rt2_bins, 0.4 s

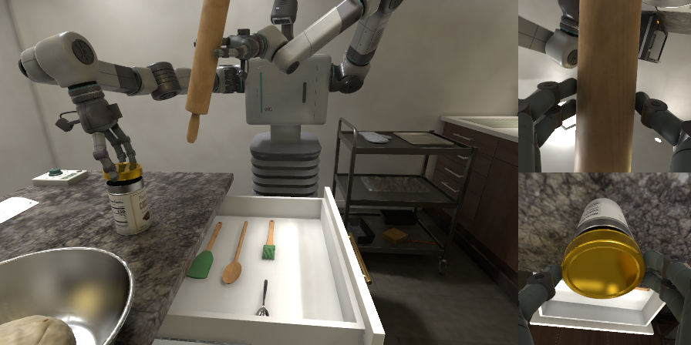R 706 -371 303, -6 21 -98, -97 -26 0, 78, tips 0 -50 145, 12 45 147, -12 46 147. L 576 -184 546, 80 -59 -13, 56 81 -18, 49, tips 0 34 145, 12 -32 146, -12 -31 146. Camera 1236 -2 493, -93 -10 -35, -10 100 -1

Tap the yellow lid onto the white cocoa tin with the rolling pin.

0 129 128 120 128 128 128 126 128 128 128 128 128 128 128 128 128 128 128 128 128 128 128 186 128 128 128 128 128 128 128 128 128
